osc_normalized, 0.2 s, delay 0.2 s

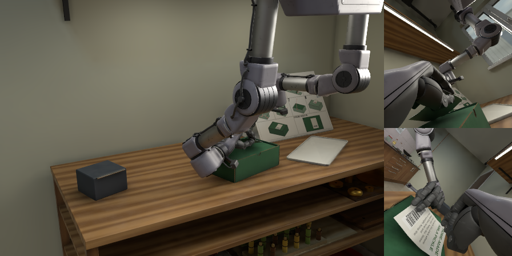R 345 -15 129, 13 58 -80, 3 81 59, 0, tips 21 44 80, 20 47 124, 5 44 74, -11 40 66, -27 37 59. L 268 0 115, -3 -94 -34, -17 34 -93, 0, tips 15 -41 124, 21 -54 125, 5 -52 125, -12 -43 56, -28 -40 51. Base. Camera -578 1000 525, 73 -63 -27, -66 -75 -3

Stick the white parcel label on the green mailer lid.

[0.000, 0.000, -0.028, 0.000, 0.000, 0.000, 1.00, 0.000, 0.000, 0.000, 0.000, 0.000, 0.000, 0.000, 0.000, 0.000, 0.000, 0.000, 0.000, 0.000, 0.000, 0.000, 0.002, -0.002, 0.000, 0.000, 0.000, 0.000, 0.99, 0.000, 0.000, 0.000, 0.000, 0.000, 0.000, 0.000, 0.000, 0.000, 0.000, 0.000, 0.000, 0.000, 0.000, 0.000, 0.000, 0.000, 0.000]
